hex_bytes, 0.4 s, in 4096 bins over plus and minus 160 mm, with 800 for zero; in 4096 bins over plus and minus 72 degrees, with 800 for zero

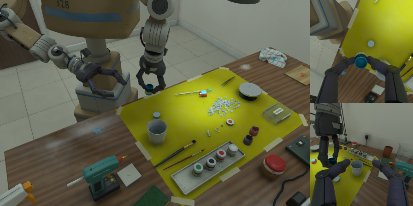R -123 435 541, 86 21 -46, -47 -1 -88, 52, tips 0 -34 146, 0 34 146. L -16 488 605, -10 98 16, 87 16 -46, 23, tips 0 19 145, 0 -20 146. Camera 1396, 1 68 73, 100 -1 0

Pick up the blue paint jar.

80080080080080080096D8008008008008008004A3748533838803806EFB800800800800800800
